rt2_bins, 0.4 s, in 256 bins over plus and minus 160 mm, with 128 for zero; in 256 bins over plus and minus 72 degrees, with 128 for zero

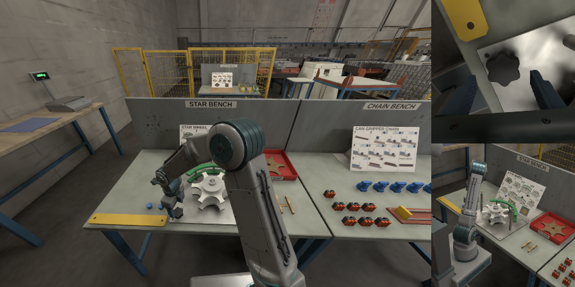R 414 300 66, 0 0 -100, 94 -34 0, 68. Base. Camera 12 144 688, 83 -6 -56, -7 -100 0

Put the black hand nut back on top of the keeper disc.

0 128 128 101 128 128 128 97 128 128 128
